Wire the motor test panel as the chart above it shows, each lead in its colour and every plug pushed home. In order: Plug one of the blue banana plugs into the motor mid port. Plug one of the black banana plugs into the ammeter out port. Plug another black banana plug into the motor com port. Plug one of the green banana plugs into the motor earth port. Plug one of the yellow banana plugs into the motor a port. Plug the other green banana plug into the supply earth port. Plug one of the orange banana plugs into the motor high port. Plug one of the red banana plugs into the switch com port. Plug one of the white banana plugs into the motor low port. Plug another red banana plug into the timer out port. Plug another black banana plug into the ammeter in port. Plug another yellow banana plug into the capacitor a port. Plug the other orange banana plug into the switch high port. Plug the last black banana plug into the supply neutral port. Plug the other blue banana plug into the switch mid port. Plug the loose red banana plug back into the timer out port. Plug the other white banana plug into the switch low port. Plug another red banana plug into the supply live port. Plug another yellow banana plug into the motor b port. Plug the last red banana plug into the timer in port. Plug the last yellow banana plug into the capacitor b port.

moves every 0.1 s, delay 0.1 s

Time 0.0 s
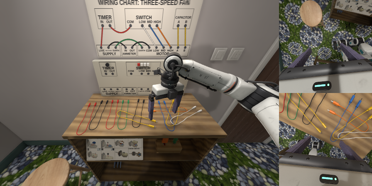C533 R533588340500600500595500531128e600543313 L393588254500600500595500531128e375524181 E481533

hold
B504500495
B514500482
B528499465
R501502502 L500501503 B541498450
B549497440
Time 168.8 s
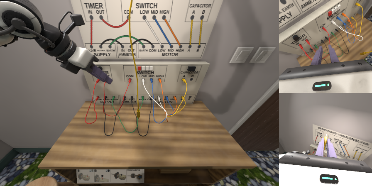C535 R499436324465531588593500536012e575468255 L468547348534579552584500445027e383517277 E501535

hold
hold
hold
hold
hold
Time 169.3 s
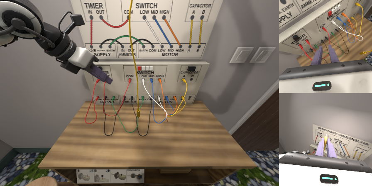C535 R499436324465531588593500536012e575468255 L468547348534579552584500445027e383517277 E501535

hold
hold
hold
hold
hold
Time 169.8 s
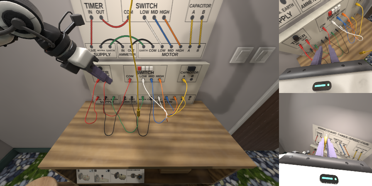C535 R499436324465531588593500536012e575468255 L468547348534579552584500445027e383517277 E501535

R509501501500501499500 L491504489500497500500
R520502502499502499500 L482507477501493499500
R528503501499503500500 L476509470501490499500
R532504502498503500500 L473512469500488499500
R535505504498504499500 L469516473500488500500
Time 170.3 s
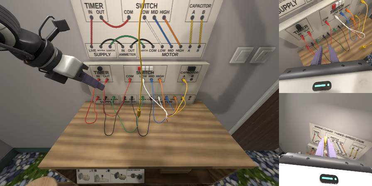C535 R509437324468532589594500533012e580470255 L459550338528578556589500455027e377520269 E501535

R536506504498504499500 L465519478500488500500
R542506505498505499500 L462522484500488500500
R549508508497505499500e526509495 L462523490500489500500
R556510512497506499500 L467521493500490500500
R561511514497507499500 L474516495500492500500
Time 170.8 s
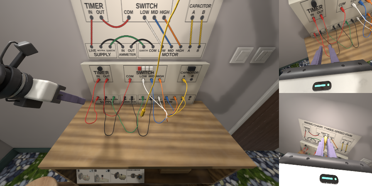C535 R536442328478537590597500524012e596475253 L438562329515576563597500478027e366531249 E501535

R563513517496508499500 L485509497
R563514520496508499500
R561515523496507499500
R560516525496507499500
R558517527496508500500
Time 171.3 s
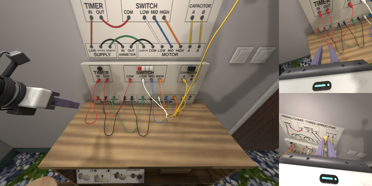C535 R570450339490543590599500511012e608484253 L434565328513576563598500481027e365533245 E501535

R555520527496508500500e512511502
R549526522495507499500
R542532516495506499500
R533536510495505500500
R525537505495504500500
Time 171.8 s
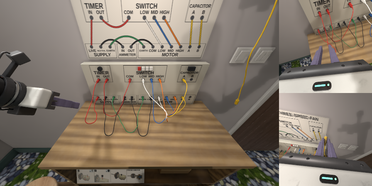C535 R594463349500551586600500500012e614490254 L434565328513577563598500481027e365533245 E501535

R522532505495504500500
R521529506495503500500
R518532502495503500500
R514536496495503500500
R507539486494502501500 L500500500
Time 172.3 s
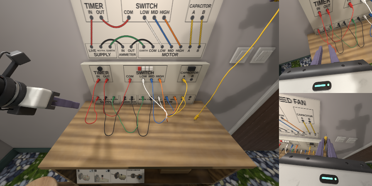C535 R605482350506558581600499493012e622499253 L434565328513577563598500481027e365533245 E501535

R500541478494500501500e518520483
R495542473495500500500
R493542471494500500500
R492542472494500501500
R492542472494499501500
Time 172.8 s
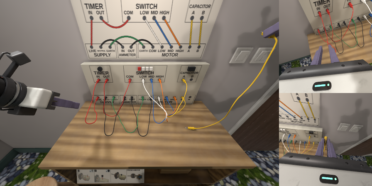C535 R604507336507566575600499492012e633514243 L434565328513577563598500481027e365533245 E501535

R493543472494499501500
R492544473494499501500
R490552479493499501500
R489559486493499500500
R488563499493499500500
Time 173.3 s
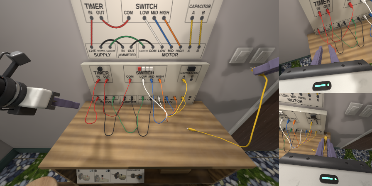C535 R598535324505574567600499493012e638528234 L434565328513577563598500481027e365533245 E501535

R487564512493498501500
R486562524493497501500
R487559531494497500500e497494516
R488558535495498500500e494492525
R490554539496498500500e492494531
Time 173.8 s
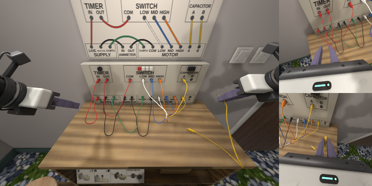C535 R592565335502581558600499497012e637529238 L434565328512577563598500481027e365533245 E501535

R494550546497498500500e488494538
R498542552498498500500
R501535554
R504529552
R503523543
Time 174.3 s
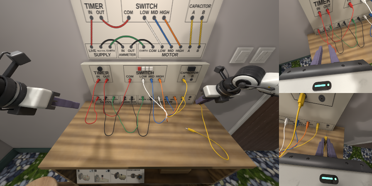C535 R591592363500585553600500500012e629527263 L434565328512577563598500481027e365533245 E501535

R502517532
R501508519
hold
hold
hold
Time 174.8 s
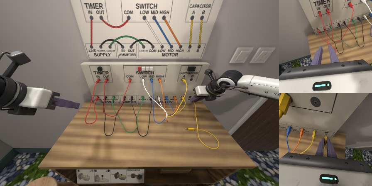C535 R591597372501584554600500500012e625529269 L434565328512577563598500481027e365533246 E501535

hold
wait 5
R500500502
R500500504
R500500506
R500500508
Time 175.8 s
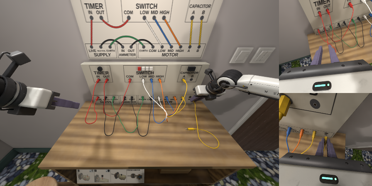C535 R592597373501584554600500499012e624529270 L434565328512577563598500481027e365533245 E501535

R500500506
R500500503
hold
hold
R500500507
R500500512e494498507
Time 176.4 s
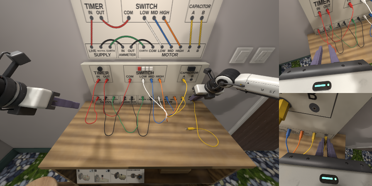C534 R591597375501584554600500500012e623529272 L434565328512576563598500481027e365533246 E501535

R500500513e493497508
R500501514
R500501510
R501499504
R501499503
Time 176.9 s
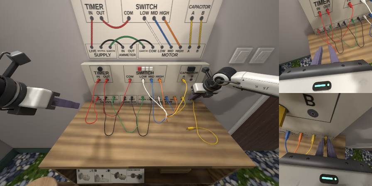C534 R591597377501585553600499500012e621528274 L434565328512576563598500481027e365533246 E501535

hold
hold
R500499504502500500515
hold
hold
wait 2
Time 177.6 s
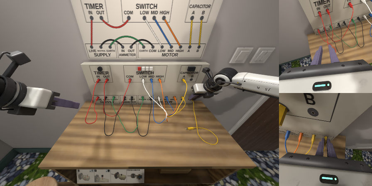C534 R592597377501585553600500500012e622528273 L434565328512576563598500481027e365533246 E501535

hold
R500495492
R500486479500501500500
R498482465502502501500
R493484453504504501500
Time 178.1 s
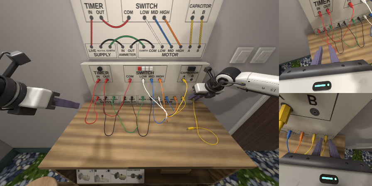C535 R591593372501584555600500499027e626527266 L434565328513577563598500481027e365533245 E501535

R487491446507507500500
R482498443509509499500
R478504443510510499500
R476510447510510499500e502506494
R474517456508511499500
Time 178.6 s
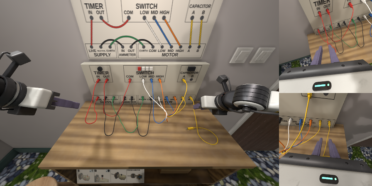C535 R582590342511573567599500484027e634531252 L434565328513577563598500481027e365533246 E501535

R471524468506511499500
R472530478504510498500
R475532485504509498500
R482530493504506499500
R491526502503503500500
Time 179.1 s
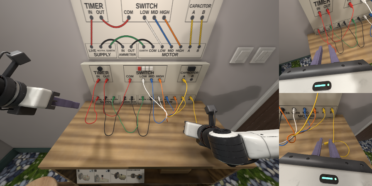C535 R569603329525566571594500467027e623535273 L434565328512577563598500481027e365533246 E501535

R498518511502501500500
R501508517
R502502520
R504501520
R506501520
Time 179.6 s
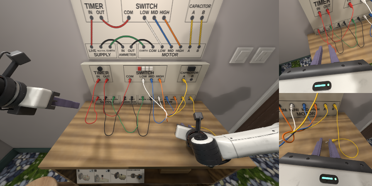C534 R567611335527563573593500464027e618540279 L434565328512576563598500481027e365533246 E501535

R507501520
R507495511499497500500
R506485496497492501500
R508481487495486501500
R511483485493479501500
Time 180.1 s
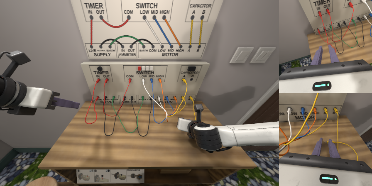C535 R570608341523565573595500470027e622537273 L434565328513577563598500481027e365533245 E501535

R512487486493474501500
R512489487493473501500
R511490489494476500500
R508492491496481499500
R505495494497487499500
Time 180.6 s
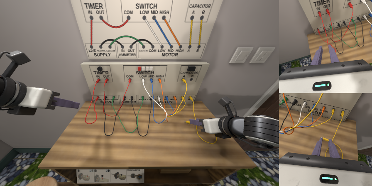C535 R577600333489574566599501516027e638537236 L434565328513576563598500481027e365533245 E501535

R503497498
hold
hold
hold
hold
hold
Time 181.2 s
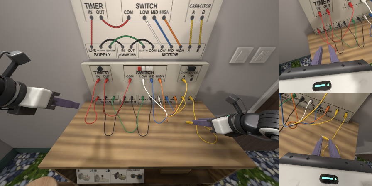C535 R578599332484576563597500524027e639537234 L434565328512577563598500481027e365533245 E501535

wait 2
R497508507501493500518
R495515515501486500500
R494521521501482501500
R494523521501482501500
R496521515501488500500
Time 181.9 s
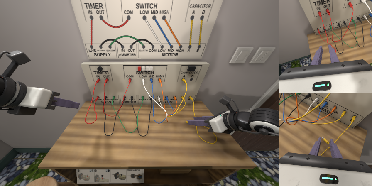C535 R576606339470575559590501544045e638537238 L434565328512577563598500481027e365533245 E501535

R497518508501495500500
R498511503
hold
R499501501
hold
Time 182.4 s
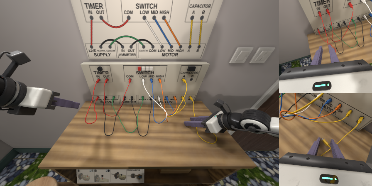C535 R575612342466574558586500551045e637536244 L434565328512577563598500481027e365533246 E501535

hold
hold
hold
R500500500500500500472
hold
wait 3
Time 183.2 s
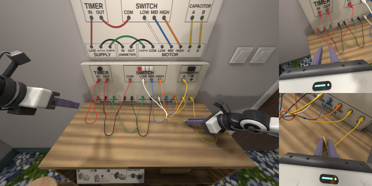C535 R575612342466574558586500551017e637536244 L434565328512577563598500481027e365533246 E501535

R500500500500500500497
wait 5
R500501500500500500503
hold
hold
hold
R500501500499500500503
R500501500499500500503
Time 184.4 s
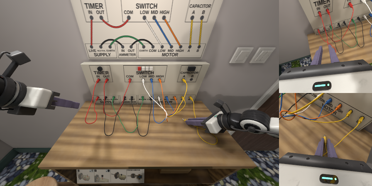C535 R575612342466574558586500551015e637536244 L434565328512577563598500481027e365533246 E501535

hold
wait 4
R500500500500500500482
hold
hold
hold
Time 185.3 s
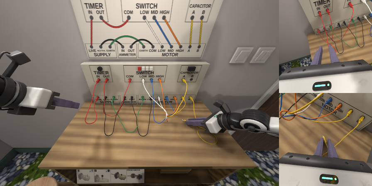C535 R575612342466574557586500551017e637536244 L434565328512577563598500481027e365533245 E501535

R501501500500500500500
hold
hold
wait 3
R502488500500504500500
R504472500500508499500
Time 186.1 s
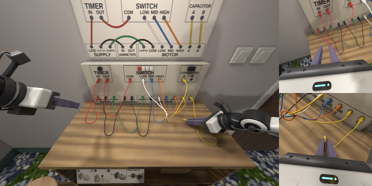C535 R575611342466574558586501551011e637536243 L434565328512577563598500481027e365533245 E501535

R505459504500512499500
R505452510500514500500
R507450519500516500500
R508450528500517500500e492477522
R509449532500517500500
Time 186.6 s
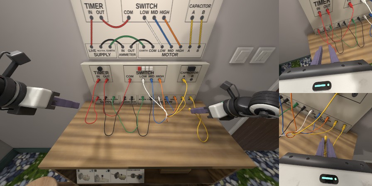C535 R578590346480574564595500530010e637533244 L434565328512577563598500481027e365533246 E501535

R509450532500517500500
R508456532500515500500
R506463533500512500500
R503478531500507500500
R501492526501503499500
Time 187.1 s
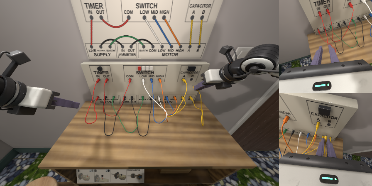C535 R582565364499575566600500501010e628519259 L434565328512577563598500481027e365533246 E501535

R501499516
hold
hold
hold
hold
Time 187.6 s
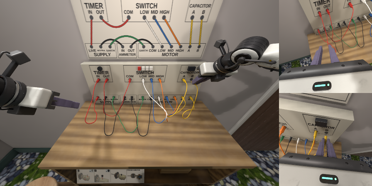C535 R583563371501574567600500499010e625517264 L434565328512577563598500481027e365533246 E501535

hold
hold
hold
hold
hold
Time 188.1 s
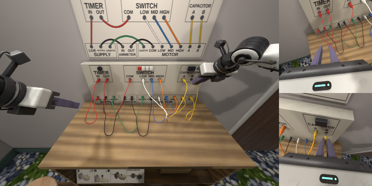C535 R583563371501574567600500499010e625517264 L434565328512577563598500481027e365533246 E501535

hold
hold
hold
hold
R500499503
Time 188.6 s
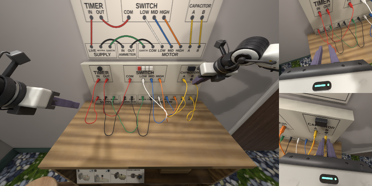C535 R583563371501574567600500499010e625517264 L434565328512577563598500481027e365533246 E501535

R499498507
R499499509
R500499511
R500499511
R501499511
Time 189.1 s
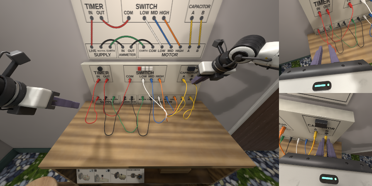C534 R582563373501576565600500499010e623517268 L434564328512576563598500481027e365533246 E501535

hold
hold
hold
hold
hold
R501499507
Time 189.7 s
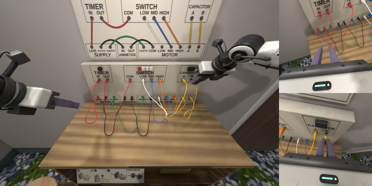C534 R582563373501576564600500499010e623517268 L434564328512576563598500481027e365533246 E501535

R501498503
R501498502
R500497502
R500497504
R500497505
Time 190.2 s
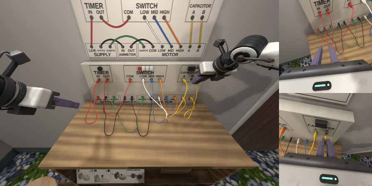C535 R583562372501575566600500499010e624517266 L434565328512577563598500481027e365533246 E501535

R500500507
R500500508
R500500507
hold
hold
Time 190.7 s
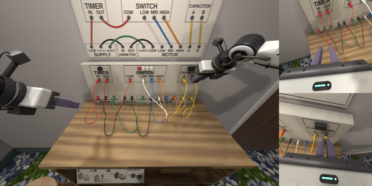C534 R583562374501575566600500499010e623517267 L434565328512576563598500481027e365533246 E501535

hold
hold
R500500508e497497503
R500500513e495496505
R500501516
R500502515
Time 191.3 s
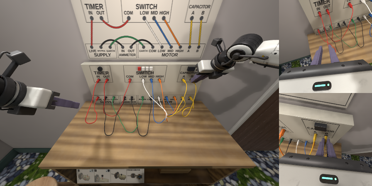C534 R583562376501576565600500499011e621515269 L434565328512576563598500481027e365533246 E501535

R500501511
R500501508
hold
R500501508
hold
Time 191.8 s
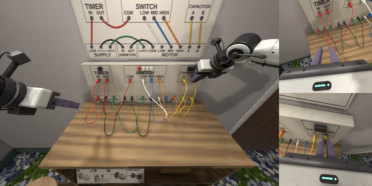C534 R583562376501576565600499499010e621515269 L434565328512576563598500481027e365533246 E501535

hold
hold
hold
hold
R500501511505500500500
R500502513507500500500
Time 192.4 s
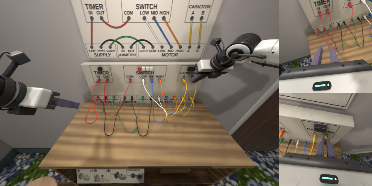C534 R583562377502575566600499498010e622516269 L434565328512576563598500481027e365533246 E501535

hold
hold
R501501513499499500500
R501500513494500500500
R500500513496500500500
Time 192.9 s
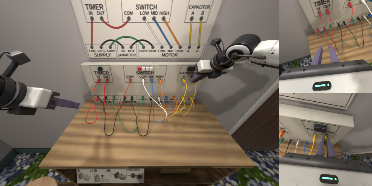C534 R583562377501578562600500499010e620515271 L434565328512576563598500481027e365533246 E501535

R500499512
R500500510506500500500
R500500507509500500500
hold
hold
